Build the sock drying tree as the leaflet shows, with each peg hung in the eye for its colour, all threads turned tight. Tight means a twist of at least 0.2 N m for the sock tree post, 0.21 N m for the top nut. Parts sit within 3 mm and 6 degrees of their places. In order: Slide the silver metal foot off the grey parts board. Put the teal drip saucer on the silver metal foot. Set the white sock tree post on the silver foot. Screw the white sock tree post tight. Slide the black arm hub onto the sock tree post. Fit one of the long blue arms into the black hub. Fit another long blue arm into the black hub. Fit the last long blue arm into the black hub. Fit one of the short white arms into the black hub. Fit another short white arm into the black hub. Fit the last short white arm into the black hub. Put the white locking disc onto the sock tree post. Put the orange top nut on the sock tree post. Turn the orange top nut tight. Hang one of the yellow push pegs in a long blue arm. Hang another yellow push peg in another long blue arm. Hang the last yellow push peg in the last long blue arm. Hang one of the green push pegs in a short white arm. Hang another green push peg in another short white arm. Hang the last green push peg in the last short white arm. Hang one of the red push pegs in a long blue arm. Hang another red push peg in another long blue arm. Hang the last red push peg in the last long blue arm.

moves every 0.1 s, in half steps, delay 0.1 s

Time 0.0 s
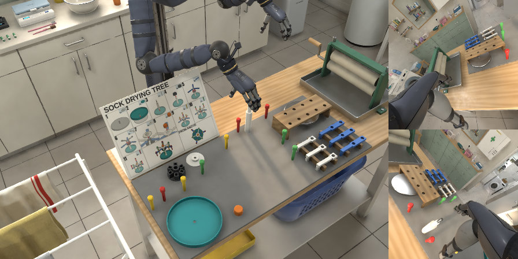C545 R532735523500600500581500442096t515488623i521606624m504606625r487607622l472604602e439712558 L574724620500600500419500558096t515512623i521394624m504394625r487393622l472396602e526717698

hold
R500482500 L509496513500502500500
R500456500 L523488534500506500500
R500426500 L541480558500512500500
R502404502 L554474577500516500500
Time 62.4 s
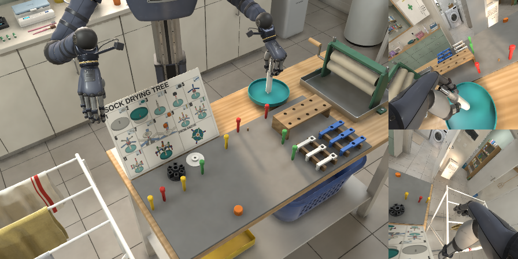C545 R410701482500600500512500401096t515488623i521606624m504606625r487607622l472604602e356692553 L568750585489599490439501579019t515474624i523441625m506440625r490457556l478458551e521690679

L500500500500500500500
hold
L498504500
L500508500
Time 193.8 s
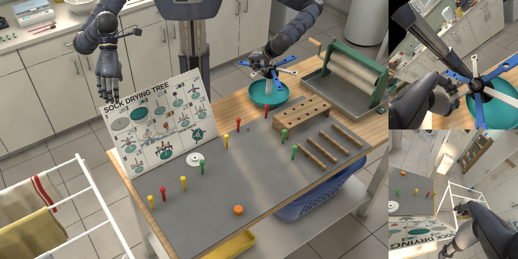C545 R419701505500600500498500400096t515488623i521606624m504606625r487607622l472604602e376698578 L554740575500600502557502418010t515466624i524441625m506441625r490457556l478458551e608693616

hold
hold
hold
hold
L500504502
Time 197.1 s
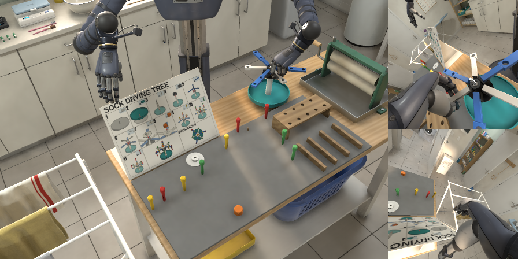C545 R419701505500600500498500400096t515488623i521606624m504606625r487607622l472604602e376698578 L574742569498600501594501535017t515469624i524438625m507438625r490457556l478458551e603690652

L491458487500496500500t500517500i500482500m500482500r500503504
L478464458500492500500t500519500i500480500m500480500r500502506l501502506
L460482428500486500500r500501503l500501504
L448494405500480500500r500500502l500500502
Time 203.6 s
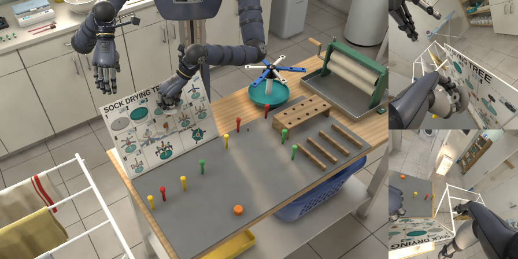C545 R420691505500600500499500400096t515488623i521606624m504606625r487607622l472604602e377694572 L464726511501600500593499537020t515471624i524436625m506436625r490457556l478458551e545706562

B500500525
R506500501 L504500500 B500500534
B500500542
L504500500 B500500549
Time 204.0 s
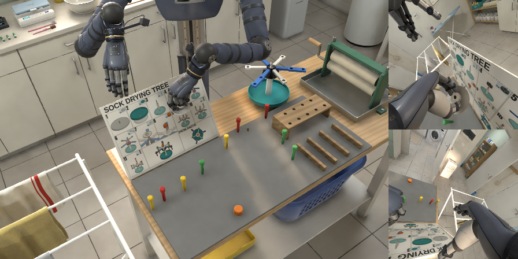C545 R434691499500600500509500400096t515488623i521606624m504606625r487607622l472604602e384694563 L477726510501600500589499546020t515471624i524436625m506436625r490457556l478458551e553706569

R502498500 B500500556
L502498500 B500500562
R502500500 B500500568
B500500572
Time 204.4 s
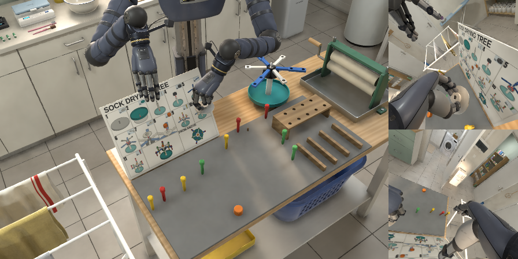C545 R460691493500600500526500404096t515488623i521606624m504606625r487607622l472604602e400694546 L501726511500600500579499561020t515471624i524436625m506436625r490457556l478458551e565706582

B500500577
L502500502 B499500580
R502498502 B499500582
B500500583
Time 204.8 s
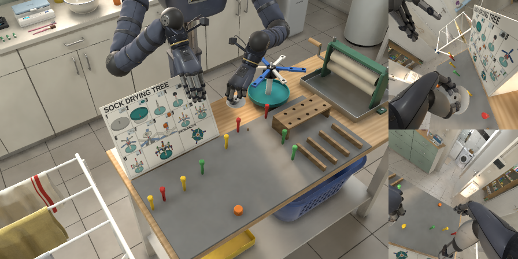C545 R496691492500600500548500412096t515488623i521606624m504606625r487607622l472604602e424694530 L531726519500600501563499578020t515471624i524436625m506436625r490457556l478458551e576706604

B500500584
R500500500500498498500 B500500583
B500500581
R498500502500500500500 B500500578
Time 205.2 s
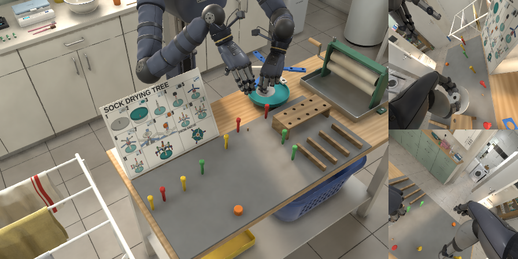C545 R532691500500600500569500428096t515488623i521606624m504606625r487607622l472604602e453694519 L559726535500600501541499591020t515471624i524436625m506436625r490457556l478458551e582706628

B499500575
B499500571
B500500565
B500500559
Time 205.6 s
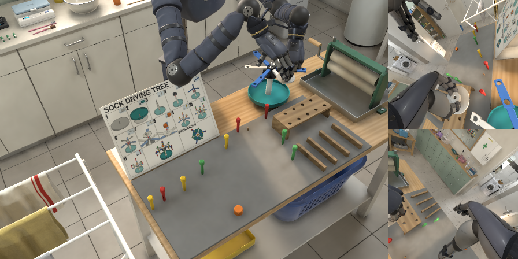C545 R560691514500600500583500444096t515488623i521606624m504606625r487607622l472604602e480694516 L580726554500600500521500598020t515471624i524436625m506436625r490457556l478458551e582706650

B500500552
R498500498 L498500498 B500500545
B500500537
B500500529
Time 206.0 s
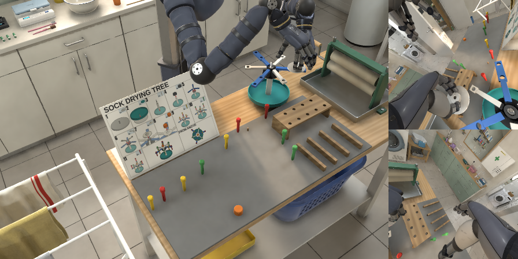C545 R577691526500600500590500456096t515488623i521606624m504606625r487607622l472604602e497694517 L591726568500600500507500600020t515471624i524436625m506436625r490457556l478458551e580706663

L498498498 B500500521
R498500498 B500500512
R496500496 L498500498
hold
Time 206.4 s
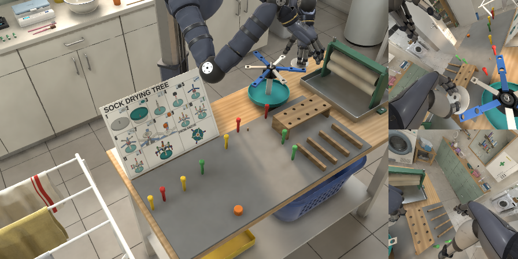C545 R582691530500600500591500460096t515488623i521606624m504606625r487607622l472604602e502694517 L594726572500600500503500600020t515471624i524436625m506436625r490457556l478458551e579706667

hold
hold
hold
L477500510506504501500
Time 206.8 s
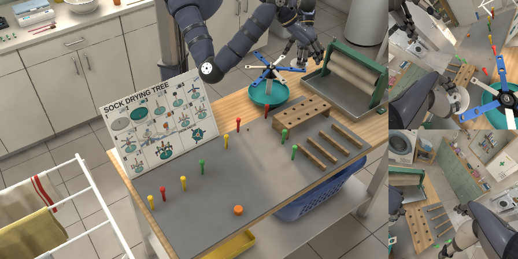C545 R581691530500600500591500460096t515488623i521606624m504606625r487607622l472604602e502694517 L594726572500600501503499600020t515471624i524436625m506436625r490457556l478458551e579706667

L452500520514510499500
L425502528520516500500
L413500533524518498500t500487496i498508497
L411500533524518498500t501485496i498509497m500507497e510488497
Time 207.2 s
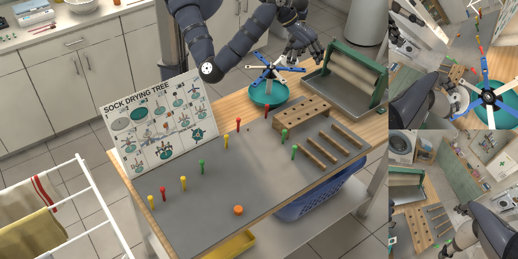C545 R581691529500600500591500459096t515488623i521606624m504606625r487607622l472604602e502694517 L580726578502599514513486598020t515471624i524436625m506436625r490457556l478458551e579707667

L423502530520516498500t501483495i498510497m500508497e516482495
L450512522516510499500
L473518512508506501500
L490512505
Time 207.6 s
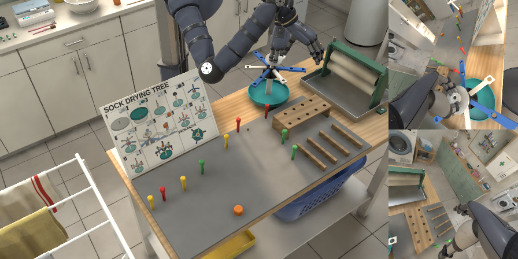C545 R581691529500600500591500459096t515488623i521606624m504606625r487607622l472604602e502694517 L568728583505597524521475595020t514471624i523437625m506436625r490457556l478458551e580705666

hold
L500500500502500502500
hold
L500500500500500500500
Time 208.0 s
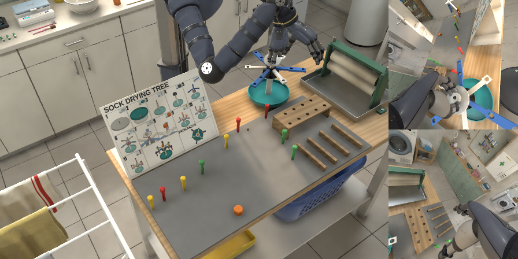C545 R581691530500600500591500459096t515488623i521606624m504606625r487607622l472604602e502694517 L567729584504597525522475594020t514471624i523437625m506436625r490457556l478458551e580706666

L500500500
L500504500
L498508500500500498500
L498510500
L500508500
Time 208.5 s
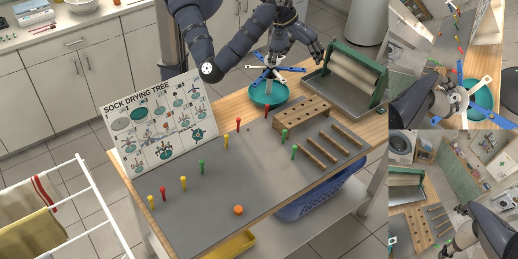C545 R581691530500600500591500459096t515488623i521606624m504606625r487607622l472604602e502694517 L567730583505597525521474594020t514471624i523437625m506436625r490457556l478458551e579706667

hold
L500504502
hold
L500502504
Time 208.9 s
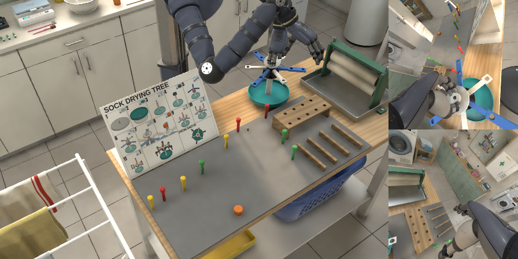C545 R581691529500600500591500459096t515488623i521606624m504606625r487607622l472604602e502694517 L567731583505597525522474594020t514471624i523437625m506436625r490457556l478458551e579706667

L501502506498500500500
hold
L501502506490500503500
L503502508480500504500
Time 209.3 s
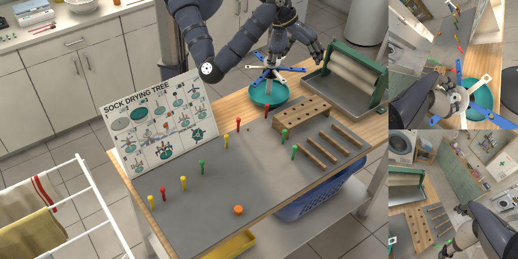C545 R581691529500600500591500459096t515488623i521606624m504606625r487607622l472604602e502694517 L567731584505597523522476595020t514471624i523436625m506436625r490457556l478458551e579707670

L503502510475500506500
L501502508475500506500
L499504506478500504500
L502504504482500504500
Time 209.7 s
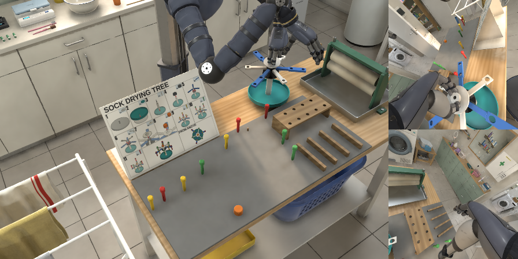C545 R581691530500600500591500459096t515488623i521606624m504606625r487607622l472604602e502694517 L568732585500600506522494597020t514471624i523436625m506436625r490457556l478458551e576712679

L502504502490500503500
hold
hold
hold
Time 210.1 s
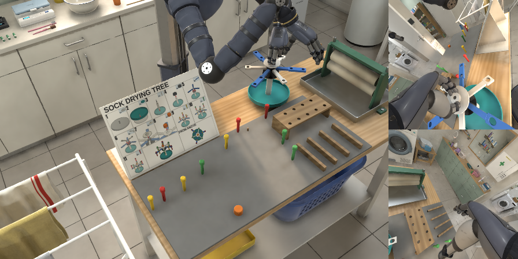C545 R581691529500600500591500459096t515488623i521606624m504606625r487607622l472604602e502694517 L568733585499600499522501597020t514471624i523436625m506436625r490457556l478458551e575713682

hold
L498508500
L498518498
L498522500
L500518500
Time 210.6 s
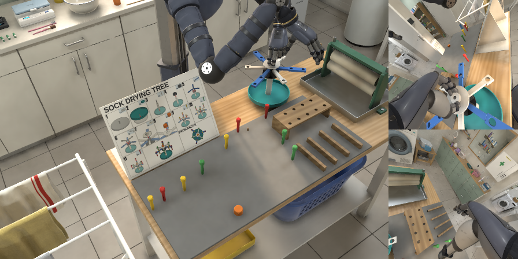C545 R581691530500600500591500459096t515488623i521606624m504606625r487607622l472604602e502694517 L568735585499600499522501597020t514471624i523436625m506436625r490457556l478458551e574714682

L500512500
L500508500
hold
hold
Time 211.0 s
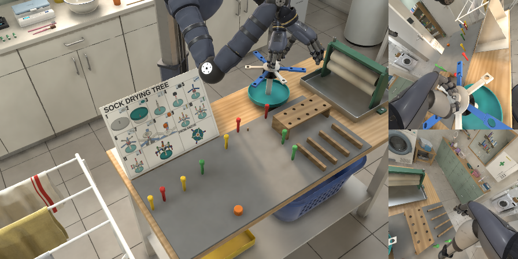C545 R581691530500600500591500459096t515488623i521606624m504606625r487607622l472604602e502694517 L568738585499600499522501597020t514471624i523436625m506436625r490457556l478458551e573714683

hold
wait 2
Rr500499500
Ri501500500m501500500r500480501l501492504
Ri502500500m502500500r501448487l503463506
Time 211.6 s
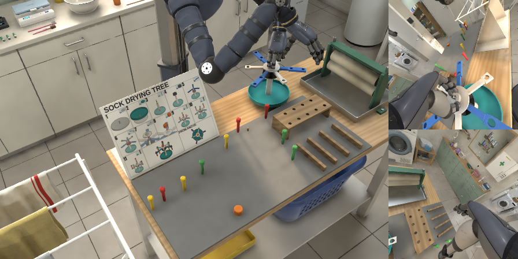C545 R581691530500600500591500459096t515488623i521606624m504606625r487606622l472604602e502694517 L568738585499600499522501597020t514471624i523436625m506436625r490457556l478458551e574714683

Rr502437457l507439486
Ri502500500r502457447l506445457
Rr502485460l504473453
Rr501499486l501496471
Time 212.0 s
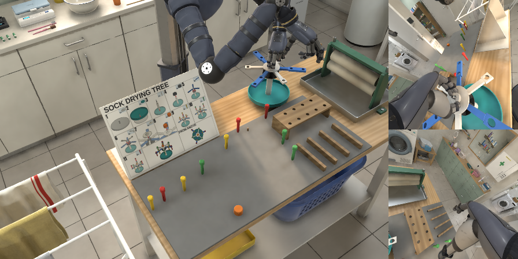C545 R581691530500600500591500459096t515488623i523605624m506606625r489540576l479538578e502694517 L568738585499600499522501597020t514471624i523436625m506436625r490457556l478458551e574714683

Rr500500498l500501493
Rr500500497l501500497
R498502496t500504501i500493501m500496500l500500498 Lt502487497i499508498m500506498
R486516479500506500500t500512501i500485501m500488500 Lt500496499i500503499m500502499
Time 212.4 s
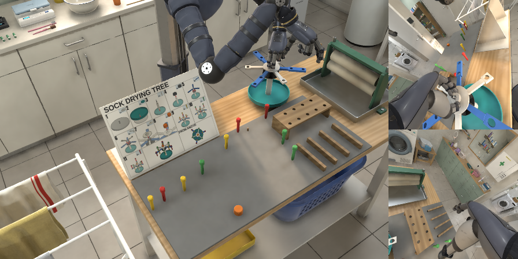C545 R581691529500600500591500460096t515488623i524605624m506606625r490540568l479539561e501694517 L568738585499600499522501597020t514471624i523436625m506436625r490457556l478458551e574714683

R474534458500514500500t500511501i500486501m500488500 L500498500t500501500i500499500m500499500
R459550436500520500500t500513500i500489500m500488500 Lt500502500i500498500m500498500
R451560419500524500500t500505500i500496500m500495500 Lt500503500i500496500m500497500
R447564413500526500500t500506500i500497500m500495500 Lt500504500i500496500m500496500
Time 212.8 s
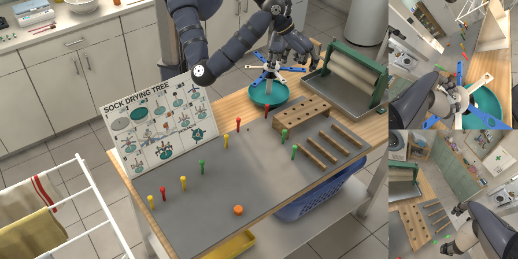C545 R575699519500600500586500450073t515502624i524588626m506592625r490540566l479539559e487698515 L568738585499600499522501597024t514473624i523434625m506434625r490457556l478458551e574714683

R447564415500528500500t500503500i500501500m500499500 L500496502t500505500i500494500m500494500r500502504l500501501
R447566415498528500500t500510500i500497500m500496500r500500499l500500499 L502476504t501504500i500496500l501502505
R449566415498526500500t500502500i500499500r500501500l501500500 L505456512t501502500r500502507l500501504
R449564415500526500500t500507500i500496500m500496500r500500499 L517456540500502500500r500500504l500501503
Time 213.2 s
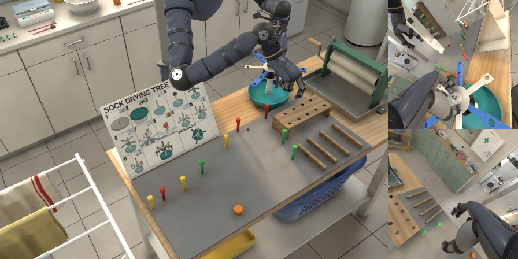C545 R563713500500600500575500433063t515509624i524587626m506589625r490540566l479539559e470699515 L568734585499600499522501597035t514478624i523429625m506428625r490459559l479460554e575713683

R447564415500526500500t500497500i500501500m501499500r500500501l500500501 L532470571r500500502l500500502
R447564417498526500500 L544480596500504500500r500500502
R449564417498528500500 L549490613l500500502
R449564417498528500500 L550512615r500500502
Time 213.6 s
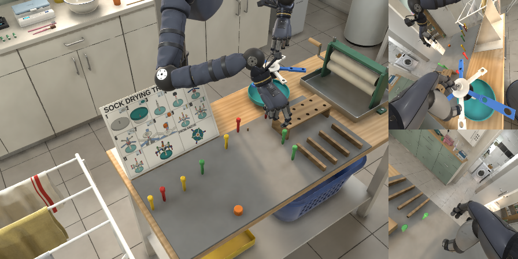C545 R552728482500600500560500420063t515508624i524587626m507587625r490540567l479539560e460700517 L575728601499600499524501597035t515478624i523428625m506428625r490459563l478460557e578708701

R449566415500526502500 L549534611502500500500r500500502l500500502
R447566413500526502500r500500499 L545554602502498498500
R447566413498526500500 L542564594r500501501
R447566415498528500500 L535560579502498500500
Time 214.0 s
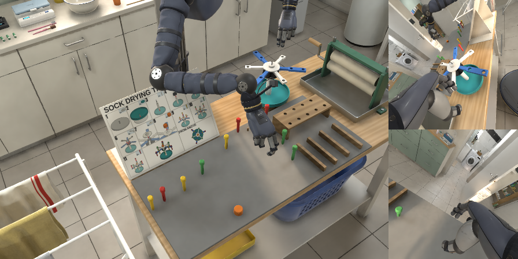C545 R541742463500600501543501410064t515507624i524587626m507587625r490540566l478539560e457702519 L585736624500600499524501597035t515478624i523428625m506428625r490459565l478460559e571703724

R449566415498528500500 L527546561
R451566416498526500500 L515524531500498500500l501501501
R449566415500526500500 L505508508
R451564416500526500500
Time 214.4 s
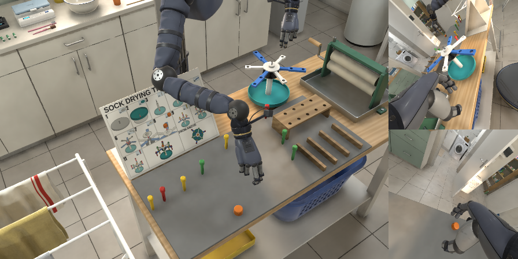C545 R529756445500600500525500403065t515507624i524587626m507587625r490540566l478539560e462704520 L590744635500600499522501597035t515478624i523428625m506428625r490460566l479461559e568701730

R455562420498524500500
R467552443498518500500
R481538466498512500500
R493522485
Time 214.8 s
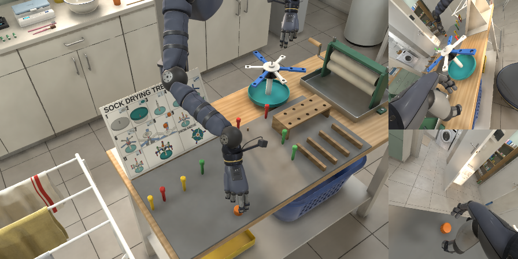C545 R520768430500600501509501400065t515507624i524587626m507587625r490540566l478539560e471703518 L590744635500600500522500597035t515478624i523428625m506428625r490460566l479461560e568701730

hold
hold
hold
hold
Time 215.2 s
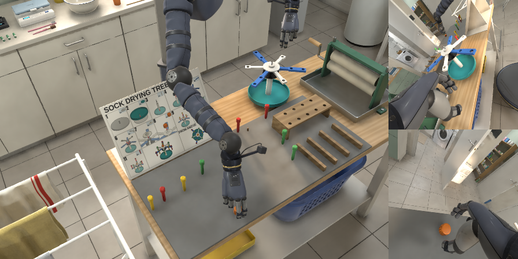C545 R520770429500600500508500400065t515507624i524587626m507587625r490540566l478539560e472703518 L590744635500600500522500597035t515478624i523428625m506428625r490460566l479461560e568701730

hold
hold
R502498500
hold
hold
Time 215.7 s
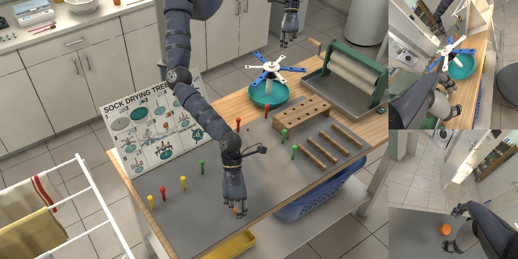C545 R520770429500600500508500400065t515507624i524587626m507587625r490540566l478539560e472703518 L590744635500600500522500597035t515478624i523428625m506428625r490460566l479461560e568701730

hold
R498518500t500508500i500492500m500492500
R498534500t500512500i500489500m500488500
R500538502t500512500i500489500m500488500
R500530500t500510500i500488500m500488500
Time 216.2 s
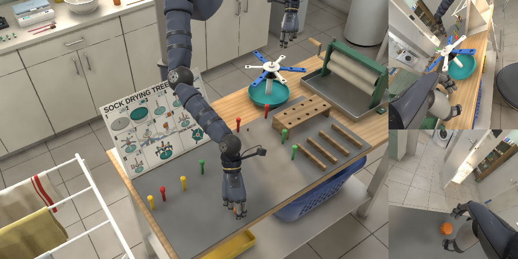C545 R520774429500600500508500400048t515515624i524579626m507578625r490540566l478539560e475704519 L590744635500600500522500597035t515478624i523428625m506428625r490460566l479461560e568701730

R500518500t500509500i500487500m500488500
Rt500509500i500491500m500493500
Rt500508500i500493500m500494500
R498500502500502502500t500503499i499497499m499498499
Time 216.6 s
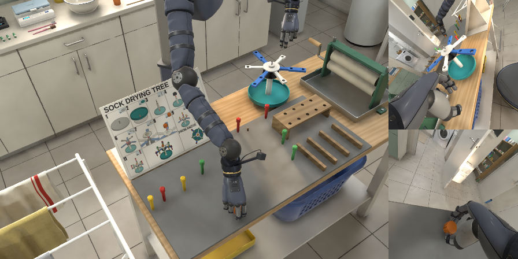C545 R520778429500600500508500400027t515525625i524566626m507567626r490540566l478539560e477704519 L590744635500600500522500597035t515478624i523428625m506428625r490460566l479461560e568701730

Rt501509497i499493498m499494497r500501498l501501498
R500500500500500500500t502517495i498490497m499491496r500500497
Rt502519495i499491497r500500497l501500497
Rt501520495i499489497m500490497r500500497l501500497
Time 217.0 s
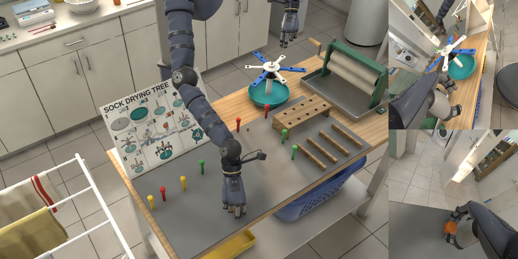C545 R520778429500600500507500400024t515526624i524565625m506565625r490540564l479540558e477704519 L590744635500600500522500597035t515478624i523428625m506428625r490460566l479461560e568701730

Rr500500497
Ri498489497r500500497l500500498
R500486500500494500500r500500497l500500498
R500462500500486500500
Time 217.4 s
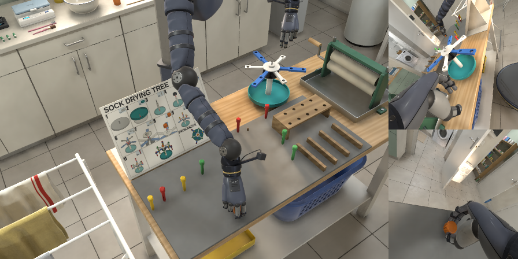C545 R520778429500600500508500400023t515526624i524564626m506564625r490540560l479540555e476704519 L590744635500600500522500597035t515478624i523428625m506428625r490460566l479461560e568701730

R500432498500474500500t502519494r500501497l500501498
R498410500500460500500e432466478
R498406500500454500500
R500420502502460500500r499501499l500501498
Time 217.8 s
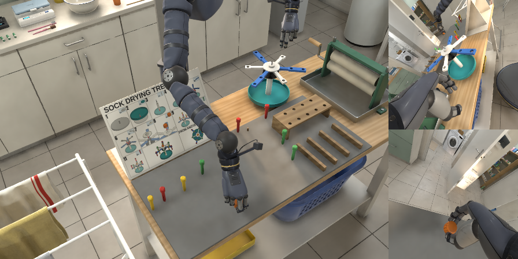C545 R519762429499600499530500405023t515526624i524564626m506564625r491541557l479540553e463698515 L590744635500600500522500597035t515478624i523428625m506428625r490460566l479461560e568701730

R502450502502472498500
R502488500500484498500
R500508498r500501499
R500506500502498500500
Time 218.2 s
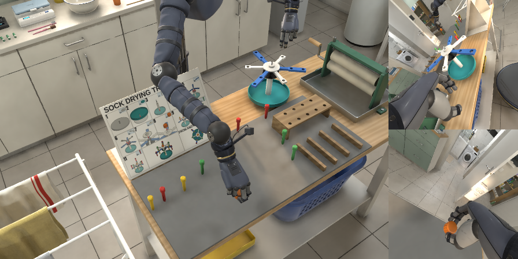C545 R520755429500600500547500412023t515526624i524564626m506564625r490542557l478541551e460695514 L590744635500600500522500597035t515478624i523428625m506428625r490460566l479461560e568701730

R500500500
R500498500500500500500
hold
R500496500 L500496502
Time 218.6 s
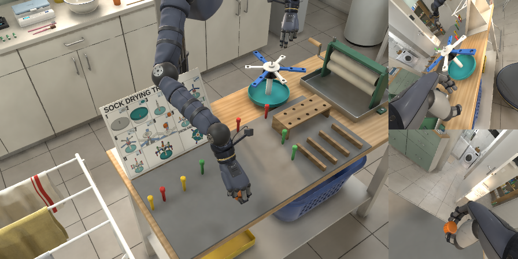C545 R520755429500600500547500412023t515526624i524564626m506564625r490542556l478541551e461695514 L590744635500600500522500597035t515478624i523428625m506428625r490460566l479461560e568701730

R500482500e498482500 L500482500e496488498
R498466500e498466500 L500466500e496470498
R498456500e498458500 L498456500e498458498
R498460502e500460502 L500460502e500460500
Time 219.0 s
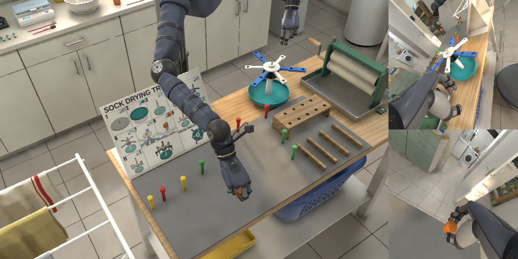C545 R520749429500600500547500412023t515526624i524564626m506564625r490542556l478541551e460689514 L590738635500600500522500597035t515478624i523428625m506428625r490460566l479461560e568695730

R500470502e502468502 L500470500e498468500
Re502484502
R502498500 L500498500
hold
